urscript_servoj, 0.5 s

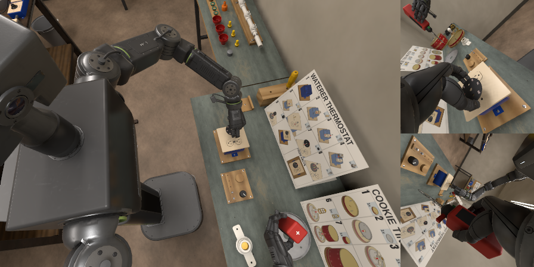R joints 52 73 -80 97 -7 46 -14, 494 -228 292, 79 56 -26, -58 82 0, 35, tips 20 11 104, 17 61 106, 2 58 106, -10 56 102, -24 83 88. L joints 54 50 -83 91 101 -47 -65, 455 164 133, 1 0 -100, -2 100 0, 49, tips 13 -8 105, 20 -70 105, 5 -70 105, -8 -34 50, -16 -32 48. Torso joints 939. Base. Camera 286 -184 953, 3 40 -92, 98 -20 -6
servoj([0.9032, 1.2747, -1.3967, 1.6988, -0.1246, 0.7988, -0.2500]) # right
rq_move(143) # right
set_thumb([0.020, 0.011, 0.104]) # right
set_index([0.017, 0.061, 0.106]) # right
set_middle([0.002, 0.058, 0.106]) # right
set_ring([-0.010, 0.056, 0.102]) # right
set_little([-0.024, 0.083, 0.088]) # right
servoj([0.9345, 0.8771, -1.4430, 1.5831, 1.7709, -0.8279, -1.1392]) # left
rq_move(99) # left
set_thumb([0.013, -0.008, 0.105]) # left
set_index([0.020, -0.070, 0.105]) # left
set_middle([0.005, -0.070, 0.105]) # left
set_ring([-0.008, -0.034, 0.050]) # left
set_little([-0.016, -0.032, 0.048]) # left
set_torso([0.939])
set_base([0.000, 0.000, 0.0000])

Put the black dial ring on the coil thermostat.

servoj([0.9043, 1.2764, -1.3968, 1.7013, -0.1257, 0.7976, -0.2483]) # right
rq_move(190) # right
set_thumb([0.015, 0.038, 0.098]) # right
set_index([0.017, 0.049, 0.104]) # right
set_middle([0.003, 0.048, 0.103]) # right
set_ring([-0.011, 0.052, 0.101]) # right
servoj([0.9313, 0.8697, -1.4456, 1.5680, 1.7677, -0.8319, -1.1458]) # left
rq_move(147) # left
set_thumb([0.014, -0.014, 0.105]) # left
set_index([0.019, -0.067, 0.105]) # left
set_middle([0.005, -0.067, 0.105]) # left
set_little([-0.016, -0.031, 0.048]) # left
set_base([0.000, 0.000, -0.0001])
